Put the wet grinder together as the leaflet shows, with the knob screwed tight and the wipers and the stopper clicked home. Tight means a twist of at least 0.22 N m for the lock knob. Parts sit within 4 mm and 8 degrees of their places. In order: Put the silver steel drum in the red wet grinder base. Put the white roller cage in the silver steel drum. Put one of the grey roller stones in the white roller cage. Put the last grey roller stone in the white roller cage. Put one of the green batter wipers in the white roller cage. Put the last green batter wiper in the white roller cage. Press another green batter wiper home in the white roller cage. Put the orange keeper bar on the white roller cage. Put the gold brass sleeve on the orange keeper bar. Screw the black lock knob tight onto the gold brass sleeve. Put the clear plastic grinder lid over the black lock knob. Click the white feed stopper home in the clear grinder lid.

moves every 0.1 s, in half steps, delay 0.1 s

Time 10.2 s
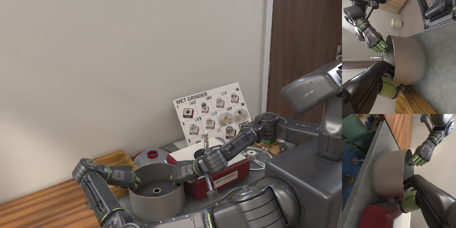C524 R501664465500577564400500500003t515539622i523557624m506558623r490540565l478539558e584620483 L449665462498577563400499498005t516461622i523442624m506442624r490460565l479461559e470644379

Rt502516493i499492497m499492497 L502498500t499507502i501497501l500500501
Rt501507497i499496499m499496499r500500497l501501498 Lt500503501
Rt500499501i500500501m500500501r500500497l501501498
Rt501497501i500501501m500501501l500501498
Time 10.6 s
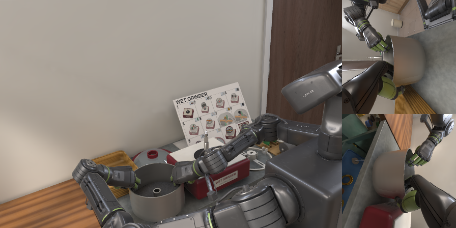C524 R501664465500577564400500500000t515541621i523555624m506556623r490540561l479540555e584622483 L449666462498577563400499498014t515468624i524439625m506439625r490460566l479461560e470644379

Rt501496501i501502500m500502501r500501497l500500498
R504498499t502507498i500498499m500498499l500501499 L504496499t500494500i500505500m500505500
Rt502522491i498489496m499489495
Rt504533482i497482493m499483491r500501499l500500499 Li500506500m500505500
Ri497483492r500501499l500500499 Lt500495500i500506500m500505500
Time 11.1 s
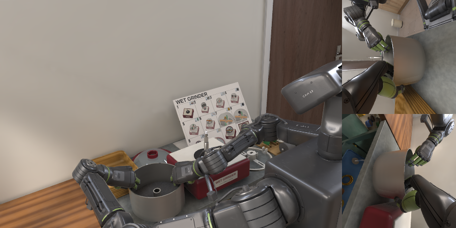C524 R501664465500577564400500500000t516541622i523555624m506556623r490541558l478541553e584622483 L449666462498577563400499498007t515464624i524442626m506443625r490460566l479461560e470644379

Rt505531482i496483492m500483491r500501498 Lt500496500i500506500m500505500
Rl500501499 Lt500495500i499501500m500500499
Rt504532481r500501499 Lt501491497i498505498m500505497r500500499l500500499
Ri492484492 Lt503476489i496513494m499512493r500500497l500500498
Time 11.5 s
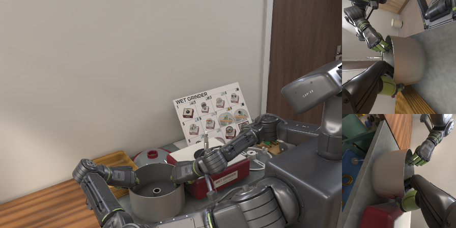C524 R501664465500577564400500500000t517541622i528553624m504554623r490542557l478541552e584622483 L449665462498577564400499498001t515461625i525446626m506445626r490460566l479461560e470644379

Lt505464479i495521490m498519489l501500497
Lt506462476i495522488m498520488r500500497
Lt506462477i495522489m498520488r500500497l501499497
R504486499 L504486499r500500497
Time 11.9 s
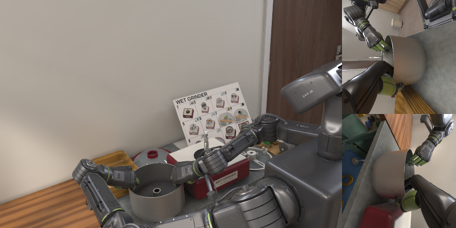C524 R501664465500577564400500499000t516542622i524554624m503554624r490543556l478542551e584622483 L449666462498577563400499498000t515459624i524447626m507446625r490460563l479461557e470644379

R502468500i496482491r499500499 L504466499r500500497l500500498
R502438500 L504438499r500500497l500500498
R504412497 L505410495
R508398499500500502500 L507396493500498500500t505462477r500499497l500499498
